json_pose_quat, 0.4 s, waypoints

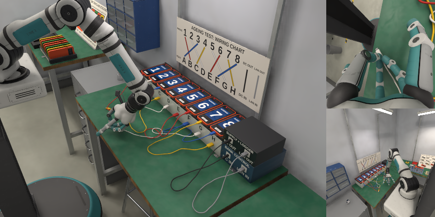R 388 -209 42, -43 47 -77, 52 -56 -64, 1, tips 0 -7 143, 89 -29 145, 8 6 144, -8 5 144, -89 -29 145. Base. Camera 35 -1236 861, 43 71 -57, 85 -52 -1
{"arm": {"position": [0.388, -0.209, 0.042], "rotation": [0.318, -0.876, -0.343, 0.122], "gripper": 0.001, "thumb": [0.000, -0.007, 0.143], "index": [0.089, -0.029, 0.145], "middle": [0.008, 0.006, 0.144], "ring": [-0.008, 0.005, 0.144], "little": [-0.089, -0.029, 0.145]}, "base": [0.000, 0.000, 0.000]}

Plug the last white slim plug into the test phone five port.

{"arm": {"position": [0.391, -0.207, 0.044], "rotation": [0.323, -0.877, -0.334, 0.123], "gripper": 0.000, "thumb": [0.000, -0.006, 0.142], "index": [0.090, -0.029, 0.145], "middle": [0.004, 0.006, 0.143], "ring": [-0.004, 0.005, 0.144]}}
